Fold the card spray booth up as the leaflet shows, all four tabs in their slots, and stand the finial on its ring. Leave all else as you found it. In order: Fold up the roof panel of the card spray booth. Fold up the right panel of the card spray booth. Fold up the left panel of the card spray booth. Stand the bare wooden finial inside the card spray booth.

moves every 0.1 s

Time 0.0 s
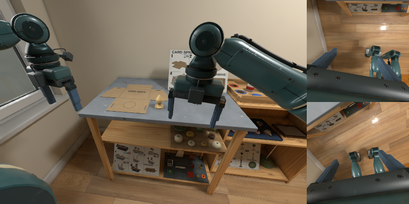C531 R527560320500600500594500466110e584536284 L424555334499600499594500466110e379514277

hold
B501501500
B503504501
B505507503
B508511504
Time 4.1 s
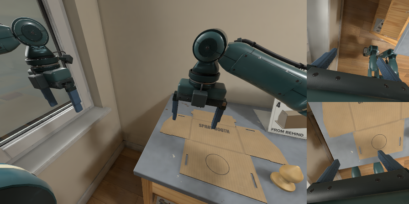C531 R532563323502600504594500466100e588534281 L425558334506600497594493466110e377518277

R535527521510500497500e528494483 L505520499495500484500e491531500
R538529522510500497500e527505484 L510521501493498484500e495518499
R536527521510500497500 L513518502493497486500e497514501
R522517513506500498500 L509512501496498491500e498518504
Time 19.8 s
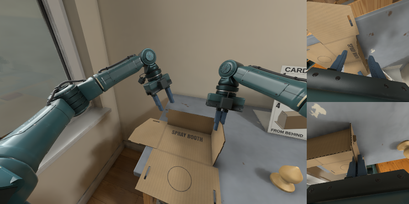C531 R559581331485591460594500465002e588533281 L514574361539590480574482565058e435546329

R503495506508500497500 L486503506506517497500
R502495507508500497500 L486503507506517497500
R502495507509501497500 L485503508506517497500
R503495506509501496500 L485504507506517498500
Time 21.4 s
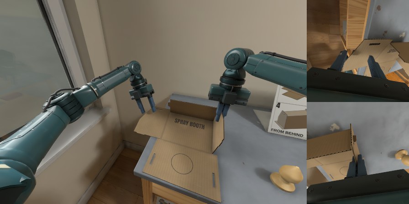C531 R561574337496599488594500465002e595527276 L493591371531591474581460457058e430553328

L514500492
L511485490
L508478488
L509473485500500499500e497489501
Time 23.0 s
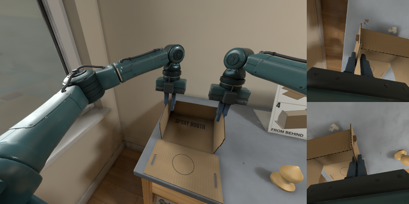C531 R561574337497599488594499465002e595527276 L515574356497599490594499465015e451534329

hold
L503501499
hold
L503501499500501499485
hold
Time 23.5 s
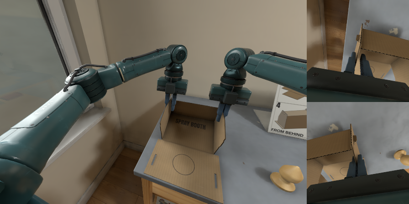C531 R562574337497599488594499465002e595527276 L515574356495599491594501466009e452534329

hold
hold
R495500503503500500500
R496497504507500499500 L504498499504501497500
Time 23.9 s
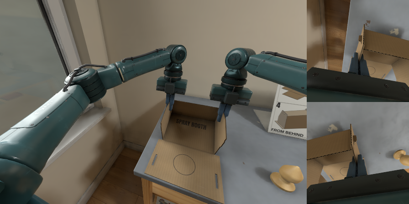C531 R562574337497599489594499465002e595527276 L515574356495600491594501466002e451534329

R499495506512500497500 L503495502509501495500
R501493507516500495500 L504493504514500493500
R503492508519500494500e516488484 L507492505516500493500
R505493507520500494500 L508493505518501492500
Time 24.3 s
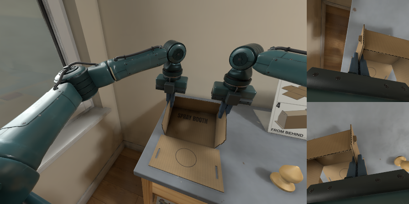C531 R564570339505599511594499465002e600523272 L516570358503599512594501466002e446532329

R505495506520500494500 L508494504518501492500
R505497507520500494500 L508496505519500492500
R505498507520500494500 L508498505519500492500
R505501506520500494500 L508500504519501492500
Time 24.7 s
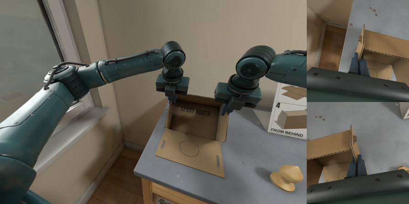C531 R566568341515592537594499465002e607521265 L519567360513592538594501466002e440532329

R505503506520500494500 L507502504519501492500e487503499
R505505507519500494500 L507504504519500492500e488504499
R506507507519500494500 L507506505519500492500e490505499
R506509506518500494500 L508509505518501493500
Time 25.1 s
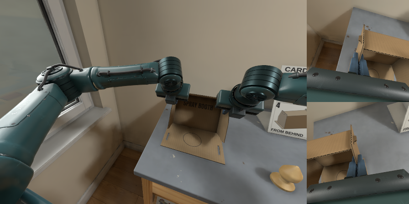C531 R568568343522578559594500465002e611522260 L521567361521578559594500466002e435533329

R506511505517500494500 L507510504517500493500
R503513501517500494500 L503512500517500494500
R500515495516500495500e505511498 L500513495516500494500
R497514491513500496500 L498513491513500495500
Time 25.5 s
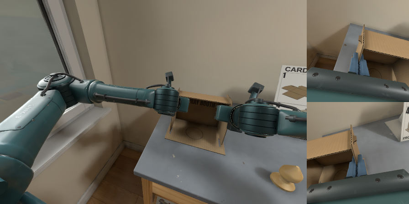C531 R569571342530552580594500465002e614526259 L522570359529552580594500466002e433537329

R496514490509500497500 L497513490510500496500
R497513492507499498500 L497512492507500497500
R497512494504499499500 L498511494505500498500
R498513497501500500500 L499511497
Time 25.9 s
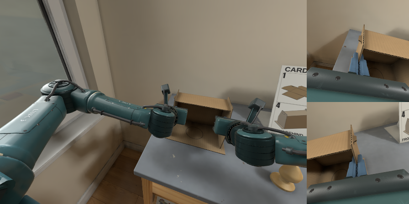C531 R568573338533539586594500465002e615531259 L521573356532539586594500465002e432542329

R499513500 L500512500
R500514500 L501513500
hold
hold
R500514501497499501522 L501513500498500501522
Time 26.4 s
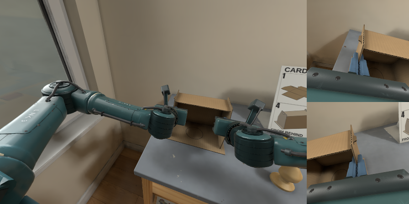C531 R568573339533539586594500465002e615531260 L521573356532539586594500465002e432543329

hold
R500513501
R500499500 L499498501
hold
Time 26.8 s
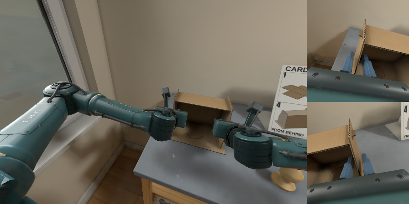C531 R568576338532541585594500466024e615532259 L521576355532541586594500465024e432544329

hold
R499497495499500501511 L498497495499500500511
R495491486498500501500e502498497 L494491486497500501500e497491499
R493487480496501501500e501487496 L491487479495500502500e497487499
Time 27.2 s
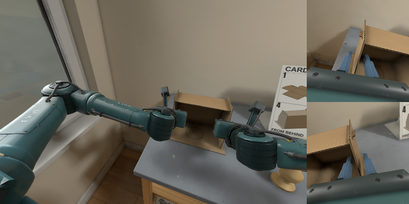C532 R567575335531543585594500465034e615532258 L520574352531543585594500465035e431543328

R493487479496501502500e500483495 L491486478495500502500e497488499
R497489475495498502540 L485487480493500503540e492488497
R505492468492495502540 L476487483488500504540
R517499469492492502534 L468490493485500505534
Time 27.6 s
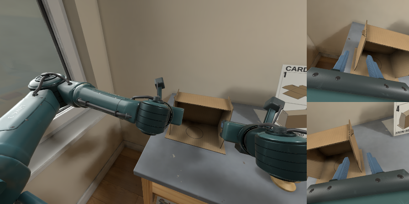C531 R566569323527551582595500468053e619526251 L512567344529554579594500465053e426536327

R530507479495489502500 L464495508484500506500
R538512484497487501500e528519427 L465498517485500506500
R539513482497486500500e520519422 L470498517487500505500
R536512477497486500500e510520422 L480499512492500503500
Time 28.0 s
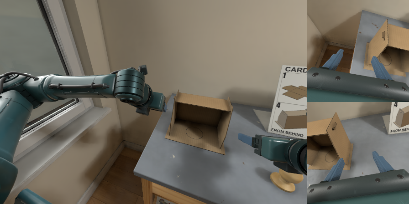C531 R581574314511557582599500487078e630533220 L498566349524572565594500465078e410535321

R533512472497487500500 L492500506497500501500
R529512467498488500500
R525512463498489500500 L500500500
R520511465498491500500
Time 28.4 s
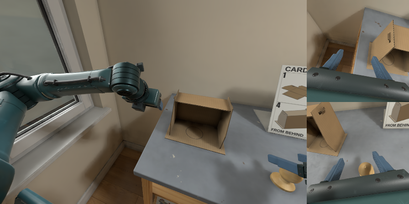C531 R593579300496560580600500505078e627544188 L496566350524574563594500465078e408535320

R516509471499493500500
R510506480499495499500
R504503491
R501501499
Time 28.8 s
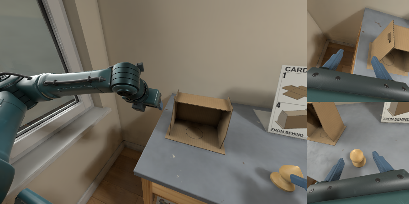C531 R598582291490561579599500513078e622549175 L496566350523574563594500465078e408535320

hold
hold
R498507508
R496515516
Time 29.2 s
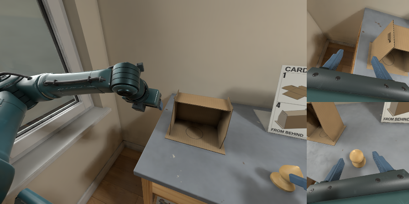C531 R598583293490561579599500513078e623548177 L496566350523574563594500465078e409535320

R496519521
R495520522500500500490
R496517519
R497513514
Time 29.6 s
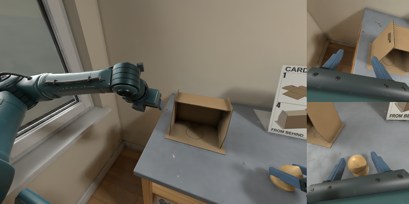C531 R596591301490561579599500513068e628544189 L496566350523574563594500465078e409535320

R498506508
R500502502
hold
R500500499500500500460
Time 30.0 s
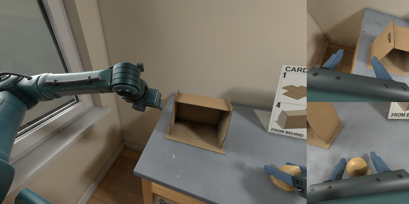C531 R595593303490561579599500513068e629544192 L496566350523574563594500465078e409535320

R500500500500500500460
R500500500500500500460
R500500500500500500460
R500500500500500500460
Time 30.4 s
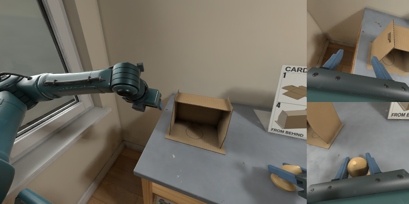C531 R595593303490561579599500513042e629544192 L496566350523574563594500465078e409535320

R500500500500500500490
R500497500500500500490
R500483500500500500490
R500470500
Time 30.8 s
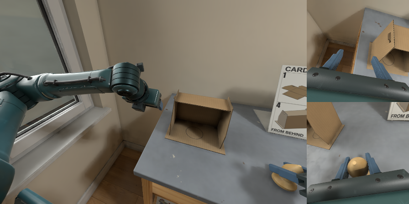C531 R595590303490561579599500513041e628544192 L496566350523574563594500465078e408535320

R500477500
R500492500
L500500500
hold
hold
